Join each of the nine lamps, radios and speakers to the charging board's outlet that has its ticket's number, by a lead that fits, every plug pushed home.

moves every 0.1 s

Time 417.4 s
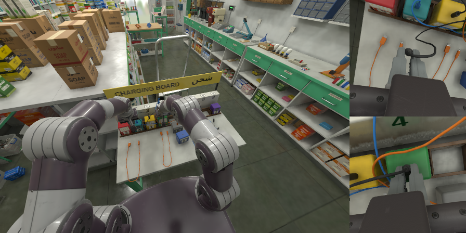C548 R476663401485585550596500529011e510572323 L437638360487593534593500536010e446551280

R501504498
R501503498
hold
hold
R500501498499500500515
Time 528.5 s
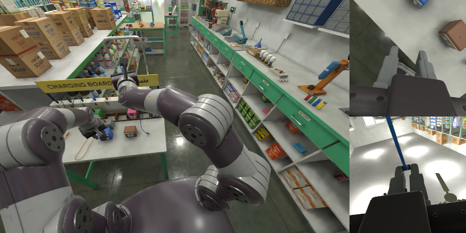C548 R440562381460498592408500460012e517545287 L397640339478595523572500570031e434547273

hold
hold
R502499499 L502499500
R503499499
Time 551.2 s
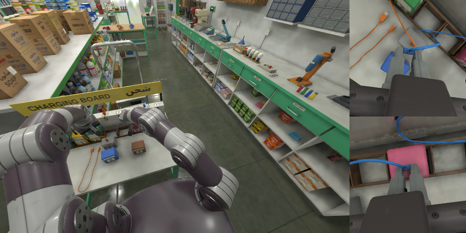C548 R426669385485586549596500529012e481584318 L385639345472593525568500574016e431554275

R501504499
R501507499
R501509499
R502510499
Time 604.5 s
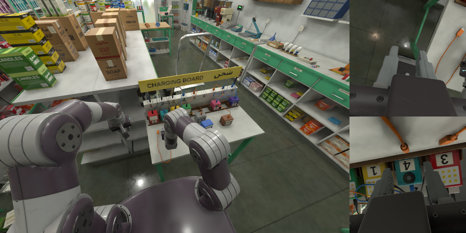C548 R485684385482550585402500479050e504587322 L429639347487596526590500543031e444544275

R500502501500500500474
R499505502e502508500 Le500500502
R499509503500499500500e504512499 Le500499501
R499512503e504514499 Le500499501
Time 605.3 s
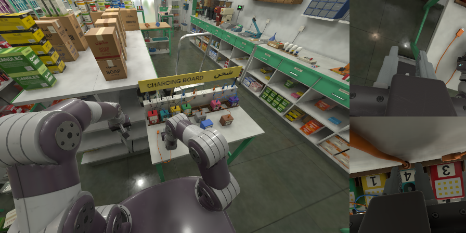C548 R484690387481550584402500478024e505595322 L429639347487596526590500543031e444543275

R500503499e502505498
R500501499e503504498 Le500500500
R501501499e503503497 Le500499501
Re502503499
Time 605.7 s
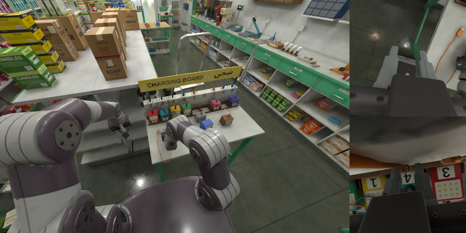C548 R484691387481550585402500478024e506596321 L429638347487596526590500543031e444543276

hold
hold
hold
R500501499500500500476
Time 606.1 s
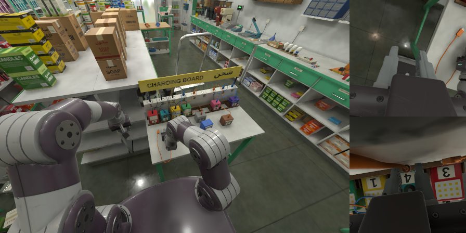C548 R484691387481550585402500478024e506597320 L429639347487596526590500543031e444543276

hold
hold
hold
hold
hold
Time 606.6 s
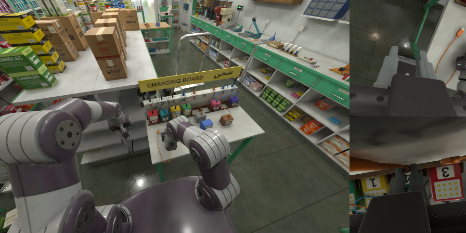C548 R484691387481550585403500478011e506597321 L429639347487596526590500543031e444543276

R503496496e503497496
R504490492e506491489 L501499499500500500519
R507481488500503501500e509484483 L500499499500501501500
R514477486499507502500e511481478 L499501499499503503500
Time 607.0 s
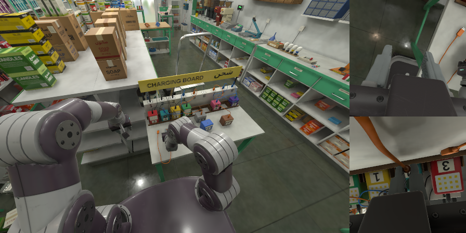C548 R486687383483550585402499481011e508593316 L429639347487596526591501542050e444543276

R528478490498517506500e511480480 L496505501496510507500
R541481496496528510500e508480488 L494510503492519513500e503511514
R551484502494540515500 L490516507489529520500e505516519
R556488505494547519500 L488521509486536526500e508518524
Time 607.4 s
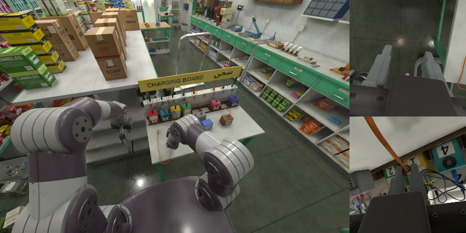C548 R504679382511556582405481526011e512584310 L426644349473594520596526508050e445546282

R553487505495551523500 L489523510485541529500e511519526
R545489501496552525500 L493524510484544530500
R534488498497551526500 L498524511485545531500
R524487496499550527500 L504525512486545530500
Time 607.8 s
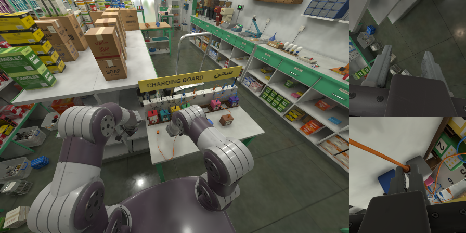C548 R521675383538568562450458576011e515576314 L423654353450584523568554450050e450555292

R515488493500550528500 L512526515486546530500
R507489491502549529500 L519525517487546530500
R501489489503549530500 L528525519489547530500
R496488487505547530500 L535525521490547529500
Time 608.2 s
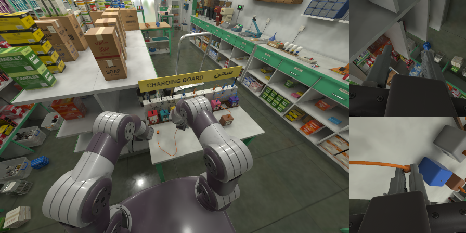C548 R524670379538587532541453578011e518569317 L432667362441564550484551416050e458568298

R492488485506547531500 L543526523491548528500
R490489484507547531500 L550526525492549528500
R490490485507546530500 L555525526493549526500
R491490486507543528500 L557524527495548525500
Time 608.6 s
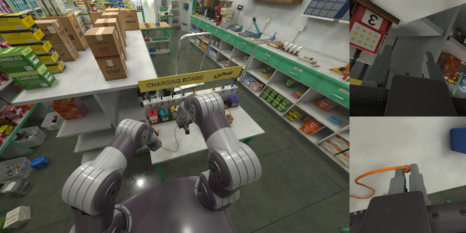C548 R520666373515596524594479526011e524562313 L453678373464552577417520448050e465582303

R494492488507535523500 L552520524497543521500
R496494491505525517500 L541515518498534515500
R498496494503514510500 L526509511499522509500
R499498497501506504500 L513504506500512504500
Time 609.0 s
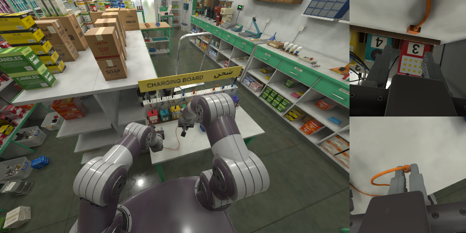C548 R519664369502596528600499494011e528558307 L468684381489550586401500487050e467591307

L505501502500506501500
R499498499500501500500
hold
hold
hold
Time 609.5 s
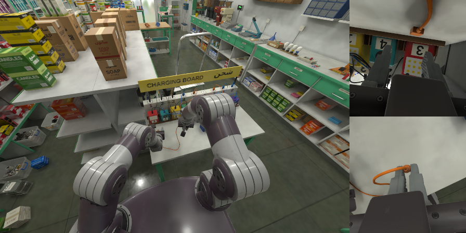C548 R519664369502596528600500492011e528558307 L469685381491550586400500490050e466591307

hold
R499499499
L499499499
R499499498
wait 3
L499501499500500500480
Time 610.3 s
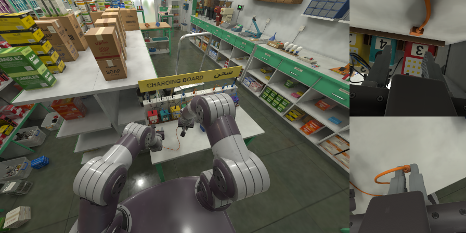C548 R519664369502596528600500493011e528558307 L468685381491550586400500490050e466591307

Re500499501 L497505499e497507497
L496509499500501500500
L496511498
L497511498
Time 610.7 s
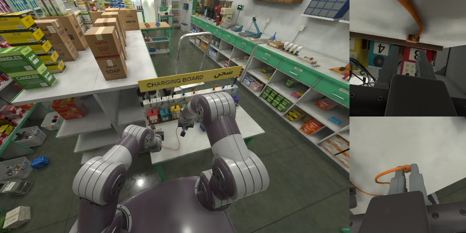C548 R519663369502596528600500493011e528557307 L467687381492550586400500491030e465594307

L498510499
L499507499
L499504499
L500503499
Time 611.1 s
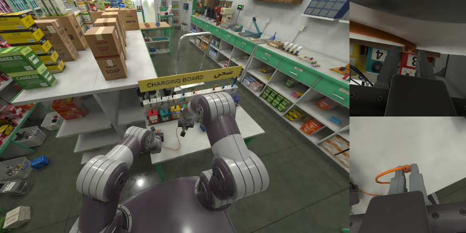C548 R519663369502596528600500492011e528557307 L467692381492550586400500491030e465598307

L500502499
hold
L500500499500500500470
hold
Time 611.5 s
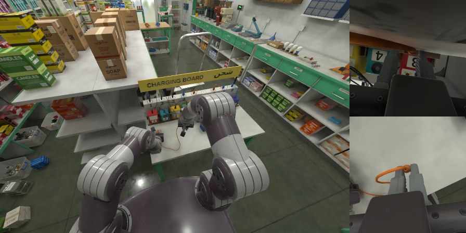C548 R519663369502596528600500492011e528557307 L467692381492550586400500491030e465598308

hold
hold
hold
hold
L500495495
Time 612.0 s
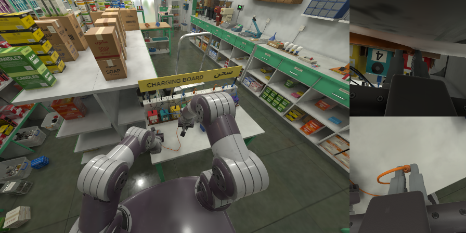C548 R519663369502596528600500492011e528557307 L467692381492550586400500491016e465598308

L499489491e498490491
L497481485500497499500e498484485
L492476480501493497500e500480482
Re499500502 L479473477502483493500e501475484
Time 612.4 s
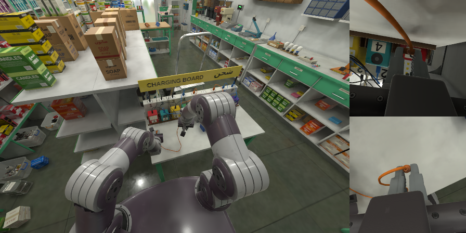C548 R519663369502596528600500492011e528557307 L466687376490550586401501488016e465591302

L465473475503472488500
R499499500 L452474475504462482500
R498497499 L442475474506454478500
R494493499501498500500 L441475475508450476500
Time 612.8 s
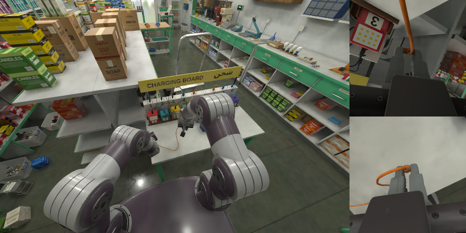C548 R518664369502596528600500492011e528558307 L450676366465551579418523448016e463581296

R489489498501497500500 L446474476509450474500
R485483498500496500500 L453474478511450473500
R481479498500495500500 L460474480512451472500
R479477498501494500500 L470474483513453471500
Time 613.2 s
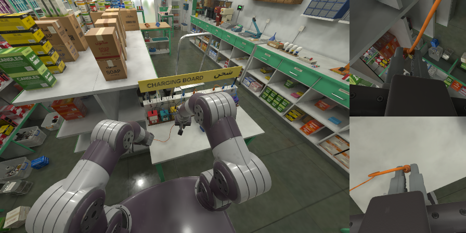C548 R513658369501596528600499497011e527555304 L429666357439561550485554417016e457569293

R478476498501494501500 L478473485514454470500
R477476498501494501500 L487473488515454470500
R477476498501494501500 L495474490516455469500
R478477498500494500500 L502474492517456469500
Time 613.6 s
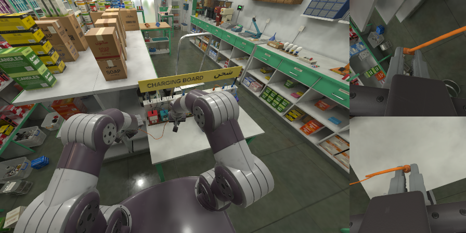C548 R503647369498595530600500507011e526551300 L421654351447582523568557454016e450558288

R479478498500495500500 L508473493518456468500
R483482499501496501500 L513475494518458469500
R488487499501496501500 L516476495518461470500
R494492499 L515480496515468475500
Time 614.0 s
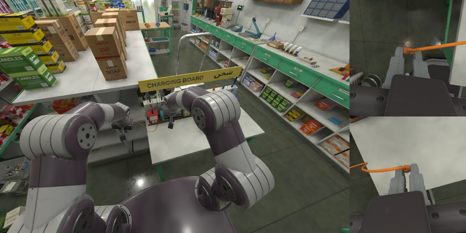C548 R495640368495595531599500514011e525549298 L426643349474594522596522519016e445549279

R498496499 L511485497511476481500
L507491499507486488500
R500499499 L504495499503494494500
L501498499501498498500
